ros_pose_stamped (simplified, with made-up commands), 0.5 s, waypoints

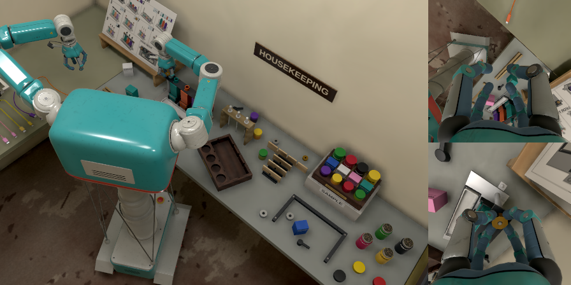R 530 -40 140, 6 -1 -100, 75 -66 5, 18, tips 0 -15 121, 16 0 122, 0 16 122, -16 0 122. L 369 321 270, -1 -1 -100, 60 80 -1, 35, tips 0 24 123, 24 0 123, 0 -24 123, -24 0 123. Base. Camera -757 -468 1545, 55 8 -83, 19 -98 4
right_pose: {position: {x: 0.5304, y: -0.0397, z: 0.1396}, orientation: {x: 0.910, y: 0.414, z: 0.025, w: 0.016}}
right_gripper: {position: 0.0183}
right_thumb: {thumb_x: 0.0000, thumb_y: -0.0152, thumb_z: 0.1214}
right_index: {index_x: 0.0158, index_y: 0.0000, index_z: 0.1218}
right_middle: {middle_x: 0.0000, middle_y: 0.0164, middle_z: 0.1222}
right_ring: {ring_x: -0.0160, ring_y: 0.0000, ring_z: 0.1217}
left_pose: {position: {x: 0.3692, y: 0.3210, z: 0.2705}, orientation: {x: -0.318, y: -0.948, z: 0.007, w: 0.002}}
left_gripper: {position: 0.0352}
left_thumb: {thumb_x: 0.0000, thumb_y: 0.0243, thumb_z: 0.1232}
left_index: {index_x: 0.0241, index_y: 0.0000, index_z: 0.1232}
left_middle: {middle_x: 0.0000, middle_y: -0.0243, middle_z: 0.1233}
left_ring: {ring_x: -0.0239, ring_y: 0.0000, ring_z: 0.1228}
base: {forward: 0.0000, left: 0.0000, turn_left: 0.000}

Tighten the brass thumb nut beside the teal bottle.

right_pose: {position: {x: 0.5313, y: -0.0399, z: 0.1406}, orientation: {x: 0.990, y: 0.139, z: 0.027, w: 0.009}}
right_gripper: {position: 0.0037}
right_thumb: {thumb_x: 0.0000, thumb_y: 0.0127, thumb_z: 0.1005}
right_index: {index_x: -0.0214, index_y: -0.0010, index_z: 0.0914}
right_middle: {middle_x: 0.0000, middle_y: -0.0216, middle_z: 0.0900}
right_ring: {ring_x: 0.0204, ring_y: 0.0000, ring_z: 0.0911}
left_pose: {position: {x: 0.3693, y: 0.3210, z: 0.2704}, orientation: {x: -0.317, y: -0.948, z: 0.007, w: 0.002}}
left_gripper: {position: 0.0348}
left_thumb: {thumb_x: 0.0000, thumb_y: 0.0244, thumb_z: 0.1232}
left_index: {index_x: 0.0242, index_y: 0.0000, index_z: 0.1232}
left_middle: {middle_x: 0.0000, middle_y: -0.0244, middle_z: 0.1232}
left_ring: {ring_x: -0.0240, ring_y: 0.0000, ring_z: 0.1228}
